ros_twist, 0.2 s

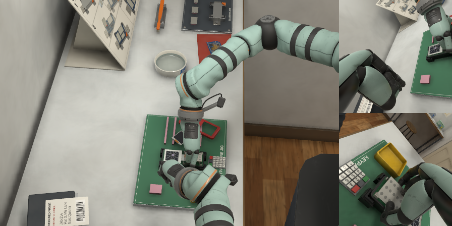R 470 -58 33, 0 0 -100, -15 99 0, 17, tips 13 18 90, 14 58 91, 5 37 62. L 491 105 145, 16 -14 -98, -76 61 -21, 0, tips 18 -36 68, 15 -37 103, 5 -37 63. Base. Camera 343 795 1185, 14 -65 -75, -97 -23 1

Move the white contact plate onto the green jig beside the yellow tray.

right_twist: {linear: {x: 0.000, y: 0.000, z: 0.000}, angular: {x: 0.00, y: 0.00, z: 0.00}}
right_gripper: {position: 0.014}
right_thumb: {thumb_x: 0.000, thumb_y: -0.001, thumb_z: 0.000}
right_index: {index_x: 0.003, index_y: -0.007, index_z: 0.001}
right_middle: {middle_x: 0.000, middle_y: 0.000, middle_z: 0.000}
left_twist: {linear: {x: 0.000, y: 0.000, z: 0.000}, angular: {x: 0.00, y: 0.00, z: 0.00}}
left_gripper: {position: 0.000}
left_thumb: {thumb_x: 0.000, thumb_y: 0.000, thumb_z: 0.000}
left_index: {index_x: 0.000, index_y: 0.000, index_z: 0.000}
left_middle: {middle_x: 0.000, middle_y: 0.000, middle_z: 0.000}
cmd_vel: {linear: {x: 0.000, y: 0.000}, angular: {z: 0.00}}
